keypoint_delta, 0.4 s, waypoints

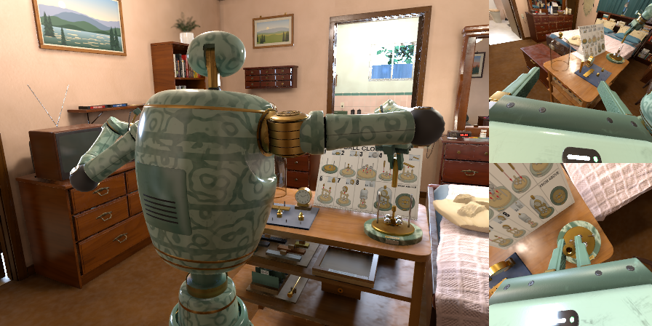R 531 286 1131, 32 90 30, 68 0 -73, 17. L -338 205 1385, 92 26 29, 27 11 -96, 110. Base. Camera 537, -1 23 97, 100 2 0

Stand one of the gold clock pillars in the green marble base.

R544510468516500484492500508 L500500500 B500500500
